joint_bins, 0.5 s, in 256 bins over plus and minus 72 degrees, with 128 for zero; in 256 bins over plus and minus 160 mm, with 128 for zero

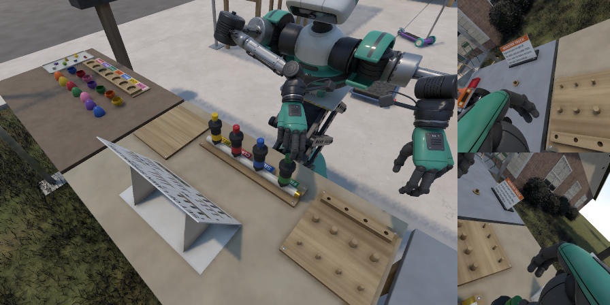R joints 123 6 -100 91 -116 51 -116, 539 194 205, 23 14 -96, 77 58 27, 41, tips 15 19 125, 24 75 125, 6 75 125, -10 41 65, -21 39 59. L joints 95 95 -63 119 69 -88 57, 459 455 218, 0 0 -100, -81 -58 0, 51, tips 15 -14 124, 24 -79 125, 7 -79 126, -10 -40 66, -21 -39 59. Torso joints 179. Base. Camera 991 375 699, -48 -48 -73, -67 74 -3

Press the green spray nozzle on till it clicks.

120 132 125 139 85 124 158 110 128 128 128 128 128 128 128 128 128 128 127 129 128 128 128 128 128 128 128 128 128 128 135 128 128 128 128 128 128 128 128 128 128 128 128 128 128 128 128 128 128 128
